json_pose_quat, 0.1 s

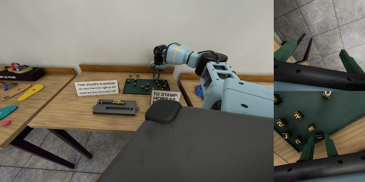R 431 -677 53, 0 -1 -100, 97 25 0, 27. L 419 285 313, 0 0 -100, 0 100 0, 110. Base. Head -52 41. Camera 163 -66 465, 46 -59 -66, -79 -61 0
{"right": {"position": [0.431, -0.677, 0.053], "rotation": [0.003, 0.613, 0.790, -0.001], "gripper": 0.027}, "left": {"position": [0.419, 0.285, 0.313], "rotation": [0.001, 0.001, -1.000, -0.001], "gripper": 0.110}, "base": [0.000, 0.000, 0.000], "head": [-0.913, 0.722]}

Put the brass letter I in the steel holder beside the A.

{"right": {"position": [0.431, -0.677, 0.038]}, "head": [-0.911, 0.721]}
